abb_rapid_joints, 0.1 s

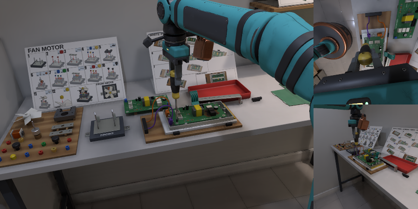R joints -28 -2 90 1 92 96, 562 273 216, -1 2 -100, 93 37 0, 31. Camera -210 266 566, 86 9 -50, 5 -100 -8
MoveAbsJ [-28.0,-2.2,90.1,1.4,92.1,96.2], vmax, fine, tool0;
g_MoveTo 30.9;

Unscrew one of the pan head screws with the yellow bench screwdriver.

MoveAbsJ [-28.1,-1.9,89.9,1.6,92.7,61.8], vmax, fine, tool0;
g_MoveTo 0.3;
